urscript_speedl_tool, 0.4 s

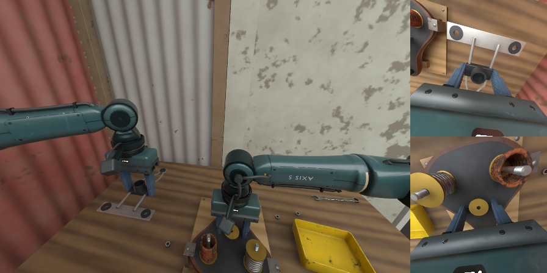R 73 390 256, 0 100 1, -98 0 17, 56. L -176 286 300, 1 100 1, -98 0 18, 56. Base. Camera 469, 0 40 92, 100 0 0

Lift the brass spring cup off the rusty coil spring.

speedl(in_tool([0.002, 0.001, -0.063, 0.00, 0.00, 0.00]), a=5) # right
rq_move(126) # right
speedl(in_tool([0.000, 0.000, 0.000, 0.00, 0.00, 0.00]), a=5) # left
rq_move(149) # left
set_base([0.000, 0.000, 0.000])
